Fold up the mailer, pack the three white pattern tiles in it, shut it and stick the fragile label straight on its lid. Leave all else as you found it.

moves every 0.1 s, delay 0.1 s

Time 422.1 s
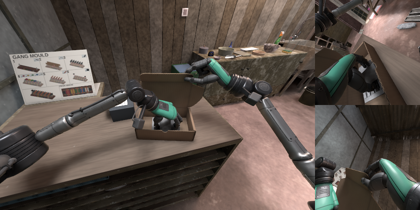C539 R524546348412537530472409531000t523539623i526557627m506542619r490541557l479540552e594587256 L507596332501598522400500502060t515491625i523415626m507415626r490460566l479461559e410567290 E506532

R496517502520499495500t489521490i495477490r500502499l500501500
R496521504520499496500t488517492i498476490m499495498 Li501501500
R496525506520499496500t487514493i499478491m499495497 L498514502
R495527508519499496500t484517491i494481492m499493496
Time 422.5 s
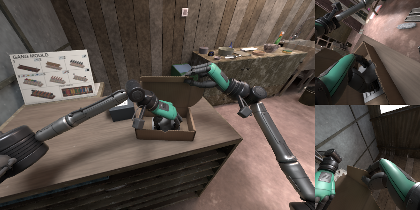C539 R524549348414531540468405502000t525543622i526558627m506545621r490543556l478542551e587592257 L507596333501598522400500502061t515491624i523415626m507415626r490460566l479461559e409567290 E506532

R496528508519499497500i494482492m500490493
R497523507513499498500t486519491m500485491e490503504
R497515505505499498500t489519491m500482488 Lt503500501i502501500
R498507502495499498500i497486494m499480487 Li502501500
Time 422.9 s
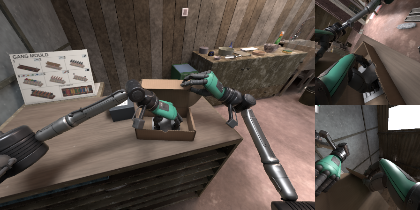C539 R524556349414520547466409477000t517539623i523554625m505552624r490543556l478542551e580595258 L507596332501598522400500502061t514491624i523415625m507415626r490460566l479461559e410567290 E506532

R498501500486499499500t495522490i497489495m498482488
R498497498480499499500i498490496m498484490
R499495497477500499500m498482489 Lt504500500
R499494497477500500500t496522490m498480487 Li501500500
